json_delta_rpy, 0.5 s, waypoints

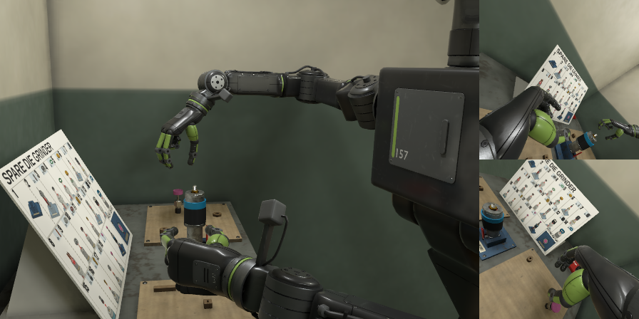R 418 -492 172, -1 1 -100, 98 22 -1, 44, tips 15 18 124, 24 76 126, 6 76 125, -10 40 66, -22 39 60. L 499 -26 162, -18 -98 0, -98 18 0, 25, tips 15 -19 124, 15 -74 125, 7 -43 74, -10 -40 66, -21 -39 59. Base. Camera 651 616 415, -33 -92 -20, -94 33 2

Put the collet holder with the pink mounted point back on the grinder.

{"right": {"position": {"x": -6.6, "y": -78.0, "z": -54.1}, "rotation": {"roll": -0.7, "pitch": -0.1, "yaw": -7.7}, "grip": 0.46, "thumb": {"thumb_x": 0.0, "thumb_y": -0.4, "thumb_z": 0.0}, "index": {"index_x": 0.0, "index_y": -0.1, "index_z": 0.0}, "middle": {"middle_x": 0.0, "middle_y": 0.2, "middle_z": 0.0}, "ring": {"ring_x": -0.1, "ring_y": -0.1, "ring_z": -0.5}, "little": {"little_x": 0.6, "little_y": -0.2, "little_z": -0.5}}, "left": {"position": {"x": 0.0, "y": 0.2, "z": 0.0}, "grip": 0.25, "thumb": {"thumb_x": -0.1, "thumb_y": 0.7, "thumb_z": 0.0}, "index": {"index_x": 0.1, "index_y": -0.6, "index_z": 0.2}, "middle": {"middle_x": 0.0, "middle_y": 0.0, "middle_z": 0.1}, "ring": {"ring_x": -0.1, "ring_y": 0.1, "ring_z": 0.0}, "little": {"little_x": 0.3, "little_y": 0.0, "little_z": 0.0}}}
